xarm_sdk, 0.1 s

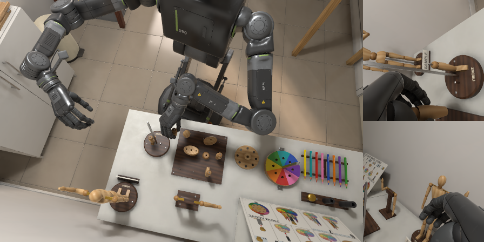R 535 -184 313, -6 56 -82, 68 62 38, 50, tips 15 14 125, 21 79 126, 4 80 125, -12 80 122, -27 82 109. L 419 81 149, 28 40 -87, -81 58 0, 20, tips 15 -29 124, 22 -64 125, 4 -64 126, -12 -58 122, -27 -60 109. Base. Camera 645 222 1033, -30 -14 -94, -43 90 0
right.set_servo_cartesian([535.5, -184.0, 313.1, 155.2, -25.0, 143.5])
right.set_gripper_position(442)
right.move_thumb(14.7, 14.4, 124.6)
right.move_index(21.0, 79.1, 125.6)
right.move_middle(4.1, 79.6, 125.3)
right.move_ring(-12.4, 80.0, 121.7)
right.move_little(-27.3, 82.1, 109.0)
left.set_servo_cartesian([418.7, 80.7, 149.4, 179.8, 29.3, -125.7])
left.set_gripper_position(179)
left.move_thumb(15.2, -29.0, 124.3)
left.move_index(21.5, -64.2, 125.3)
left.move_middle(4.1, -64.2, 125.8)
left.move_ring(-12.5, -58.1, 121.8)
left.move_little(-27.2, -59.6, 109.5)
base.move(0.0, 0.0, 0.0)

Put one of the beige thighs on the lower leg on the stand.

right.set_servo_cartesian([535.5, -184.4, 312.9, 155.2, -25.0, 143.5])
right.set_gripper_position(443)
right.move_thumb(14.8, 14.1, 124.7)
right.move_index(20.9, 79.0, 125.7)
right.move_middle(4.1, 79.5, 125.8)
right.move_ring(-12.4, 79.8, 121.7)
right.move_little(-27.0, 81.9, 108.8)
left.set_servo_cartesian([400.3, 27.1, 163.3, 179.4, 28.9, -125.8])
left.set_gripper_position(50)
left.move_thumb(15.2, -34.7, 123.2)
left.move_index(21.3, -63.1, 124.8)
left.move_middle(4.0, -61.2, 124.8)
left.move_ring(-12.5, -58.8, 121.8)
left.move_little(-27.1, -59.6, 109.5)
base.move(-0.2, -0.1, 0.0)
